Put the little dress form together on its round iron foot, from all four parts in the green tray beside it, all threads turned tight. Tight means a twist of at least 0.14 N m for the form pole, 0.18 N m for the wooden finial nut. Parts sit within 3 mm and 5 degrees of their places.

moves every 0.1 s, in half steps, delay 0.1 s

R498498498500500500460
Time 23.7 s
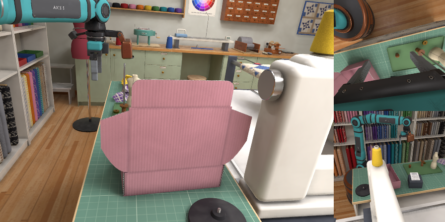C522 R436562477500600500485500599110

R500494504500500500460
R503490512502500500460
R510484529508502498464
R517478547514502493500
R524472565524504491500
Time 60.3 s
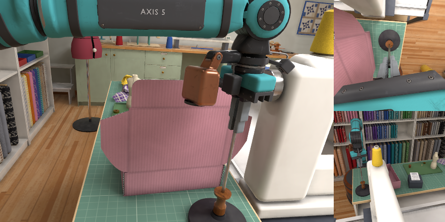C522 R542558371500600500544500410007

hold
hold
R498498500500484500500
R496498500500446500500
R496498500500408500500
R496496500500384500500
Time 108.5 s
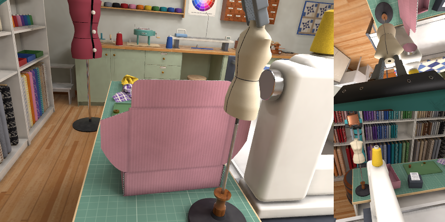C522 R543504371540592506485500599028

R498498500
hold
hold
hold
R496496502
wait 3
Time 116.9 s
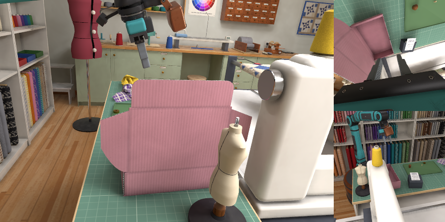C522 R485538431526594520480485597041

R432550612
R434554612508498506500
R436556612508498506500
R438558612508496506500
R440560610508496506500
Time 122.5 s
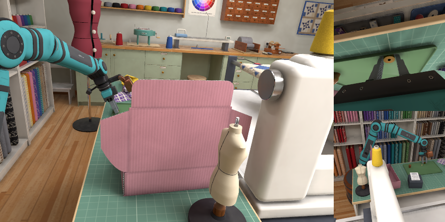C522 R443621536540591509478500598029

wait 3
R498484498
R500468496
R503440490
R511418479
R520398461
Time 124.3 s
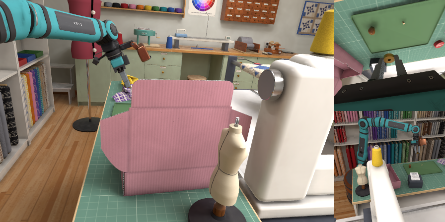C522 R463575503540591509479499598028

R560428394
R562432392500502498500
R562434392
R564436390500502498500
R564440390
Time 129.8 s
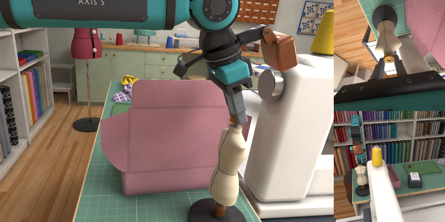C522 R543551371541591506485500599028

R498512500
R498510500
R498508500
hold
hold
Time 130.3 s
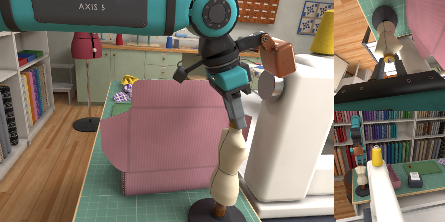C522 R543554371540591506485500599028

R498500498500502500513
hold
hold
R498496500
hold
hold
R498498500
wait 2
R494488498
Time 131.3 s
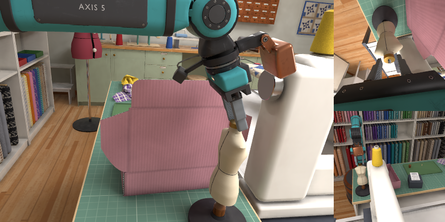C522 R543554371540591506485500599041

R486474499
R474450497
R462428502500498502500
R445410513500498506500
R429404528501498510503
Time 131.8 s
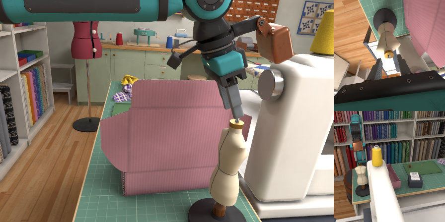C522 R538545371540592506485500599041

R417416551503500510500
R410434571505500510500
R409458589506498508500
R410478599508496508500
R416496607508496506500
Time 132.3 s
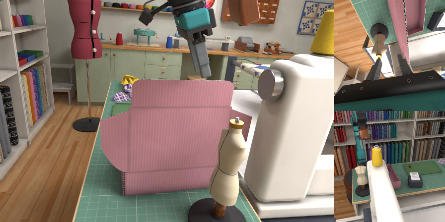C522 R520530385534594509484497599044

R418510611508498506500
R422522613508498506500
R426532614510498505500
R428538612510496505500
R432544612510496505500
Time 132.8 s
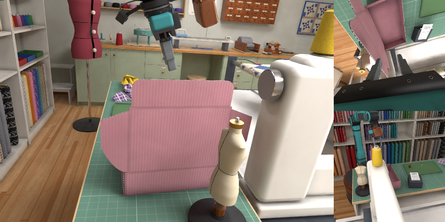C522 R503534409530594515483490598044

R434550612508496506500
R436554612508498506500
R438558610508498506500
R440562610510498505500
R442566607508498506500
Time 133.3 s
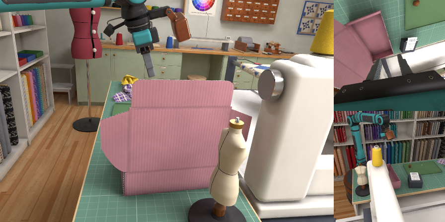C522 R489545434527594520481484597044

R444568607508498506500
R446572605508496506500
R446574603508496506500
R448578599508498504500
R450582599506498504500
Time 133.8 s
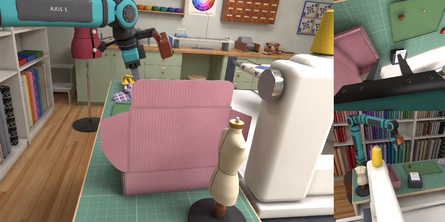C522 R478560457523594526480478596044

R451586595504498506500
R453588593500498508500
R455594587491498513500
R456598579479498517500
R460600566469500522500
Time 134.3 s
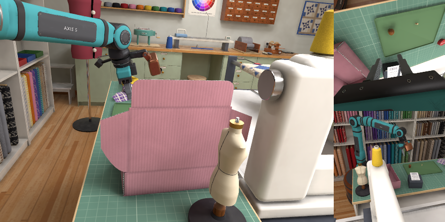C522 R467580478517595524480479596044

R463598554465500524500
R468592542469500522500
R476586531475500517500
R485568517485500511500
R492546506492500506500
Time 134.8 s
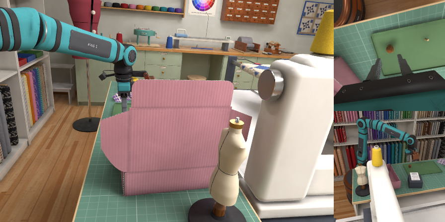C522 R461601489502600502482499598044

R496522500
hold
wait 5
R498496496
hold
hold
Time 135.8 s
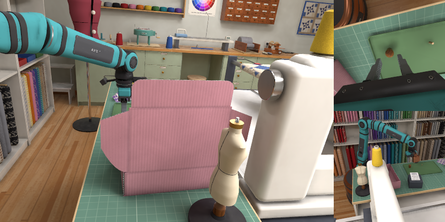C522 R460606489500600500482500598044

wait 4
R500504498
R500514500
R500532500
R500544500
R498550498
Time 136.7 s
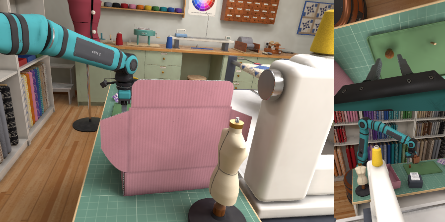C522 R460610489500600500482500598044

R498548498
R498538498
R500528498
hold
R498504498
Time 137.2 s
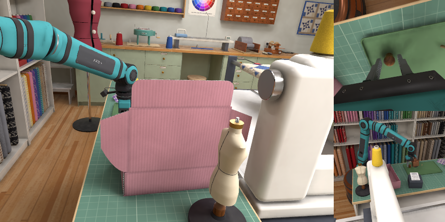C522 R460619489500600500482500598044

hold
R498496498500500500460
R500496498500500500460
R500498498500500500460
R500498498500500500490
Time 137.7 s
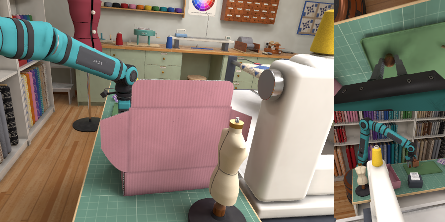C522 R460620489500600500482500598029

R498498498500500500490
R498498498500500500490
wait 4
R500486498
R500472498502500500500
R505448490506500498500
R515428479512500493500
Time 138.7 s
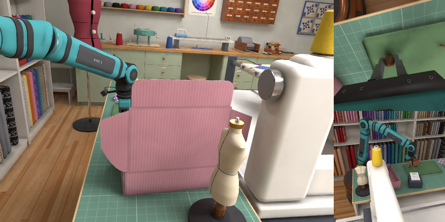C522 R460617489500600500482500598028

R526412466521502487500
R538404456529502480500
R543402447535502476500
R549404443535502476500
R552404437527502478500
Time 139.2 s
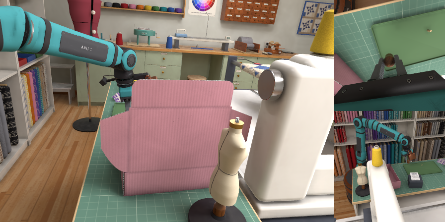C522 R468598481512598519482484597028

R554406429517504483500
R556406423507504488500
R555408419502504492500
R555410415498504494500
R557412413496504494500
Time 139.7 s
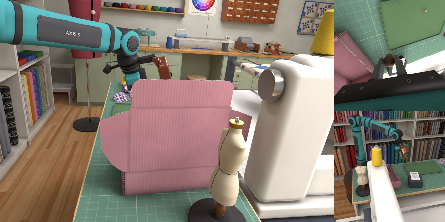C522 R480578465522593528482475595028

R557414411494504494500
R559416410494504494500
R559418410494506496500
R561420408494506496500
R561420408494506496500
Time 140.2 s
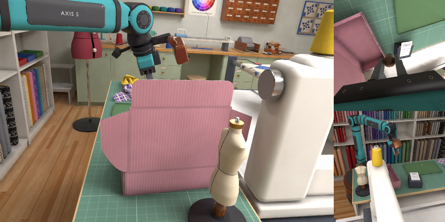C522 R493559446526593525484479597028

R563424406494504494500
R563426406492504494500
R563428404492504496500
R565430402492506496500
R565432402494506496500
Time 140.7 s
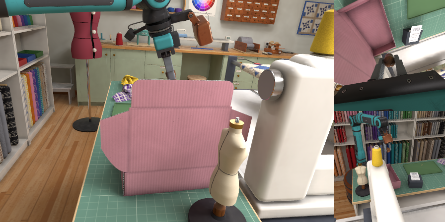C522 R507543426529594520487484598028

R566436400494506494500
R566440398492504494500
R568446396492504496500
R570450396492504496500
R572460394490504501500
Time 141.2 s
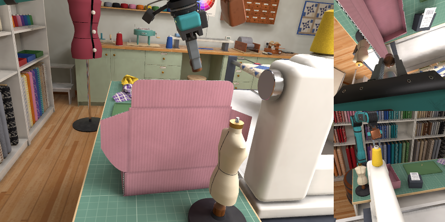C522 R522530404533593514490488599028

R570470392488504507500
R566488390487504519500
R562508394486504529500
R553538407486504539500
R542564421486502541500
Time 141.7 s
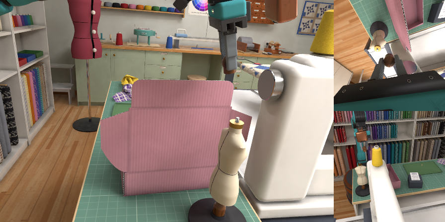C522 R537527380522597506493495600028

R525580446490502537500
R512584467493502526500
R503568484497502516500
R500548494
hold
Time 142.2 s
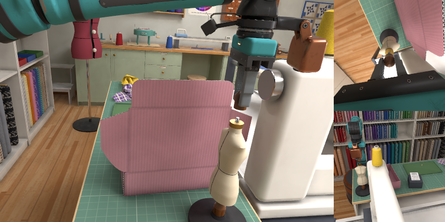C522 R542543371500600500496500600028

R498508500
hold
hold
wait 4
R496498502
hold
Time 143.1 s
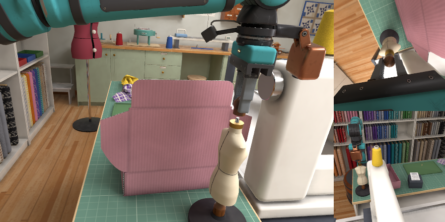C522 R542545371500600500496500600028

hold
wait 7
R498500500
R498504500
R498508500
R498508498
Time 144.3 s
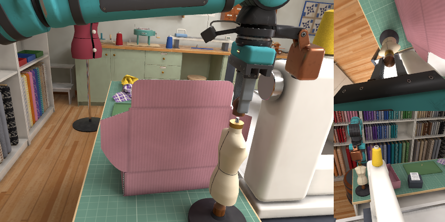C522 R542546371500600500496500600028

R498510498
R498510498
R498510500
R498508500
hold
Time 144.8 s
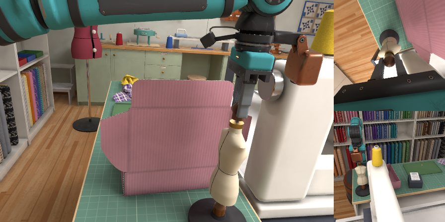C522 R542548371500600500496500600028

hold
R498500500500544500500
R498500500500588500500
R498500500500622500500
R498500500500630500500
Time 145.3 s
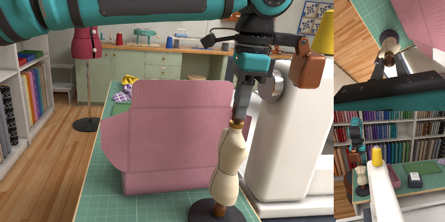C522 R542549371500600500518500598028

R498500500500632500500
R498500500500630500500
R498500500500630500500
R498500500500632500500
R498500500500632500500
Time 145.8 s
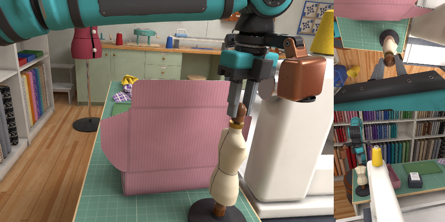C522 R542549371500600500592500539028

R498500500500632500500
R498500500500630500500
R498500500500632500500
R498500500500632500500
R498500498500624500500
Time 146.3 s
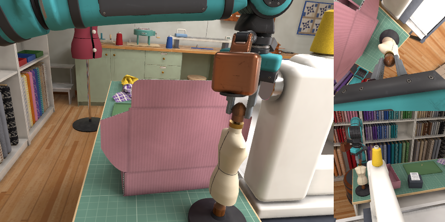C522 R542549371500600500582500443028

R498500498500586500500
R498500498500544500500
hold
R498500500
hold
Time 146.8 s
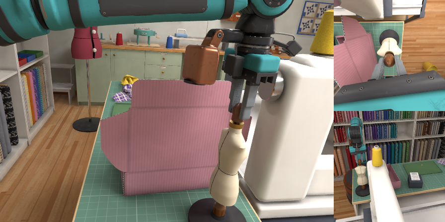C522 R542549371500600500537500407028

R498500500500500500512
hold
hold
hold
R498498500500494500500
